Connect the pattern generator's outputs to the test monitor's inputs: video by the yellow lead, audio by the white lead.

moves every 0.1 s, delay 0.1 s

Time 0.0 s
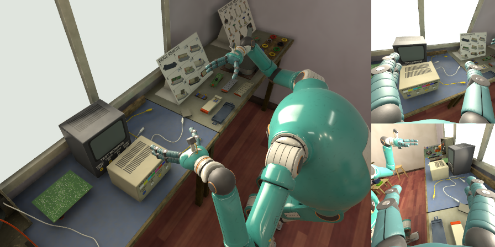C545 R541675504438521424425512565126t500425646i512574647m488574647e629717557 L489662389444521580582499558126t500575645i512426647m488426647e546717317

hold
Lt500502499i500498499m500498499
Lt500510494i500490495m500490495
Lt500519488i500480489m500480489
Lt500523482i500475484m500475484
Lt500519485i500480486m500480486
Lt500511490
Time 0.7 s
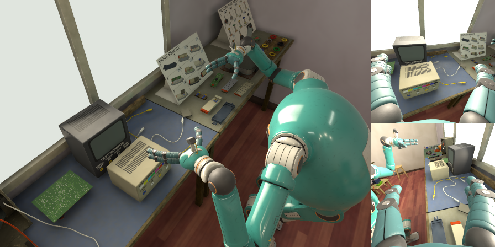C545 R541675504438521424425512565126t500425646i512574647m488574647e629717557 L489662389444521580582499558126t500597630i512403633m488403633e546717317

hold
hold
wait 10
B501501501
B502504503
B504509505
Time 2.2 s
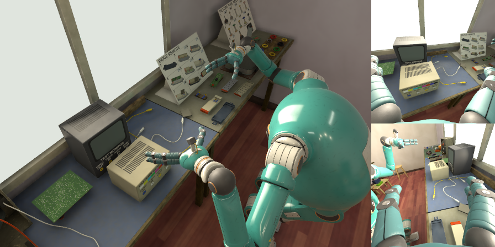C545 R541675504438521424425512565126t500425646i512574647m488574647e628717557 L488662388443521580581499558126t500602626i512398629m488398629e546717317

B505514508
B507518511
B509521513
B511525515
B512528518
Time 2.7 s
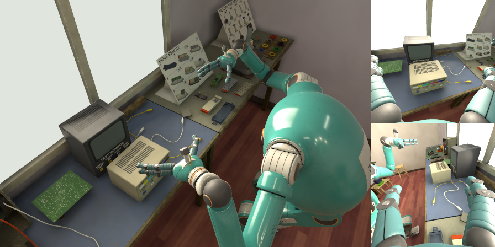C545 R529675493442521422422512561126t500425646i512574647m488574647e613717550 L481662375440521577579499562126t500602626i512398629m488398629e542717306

B513531520
B514533521
B515535521
B515537523
B515538524
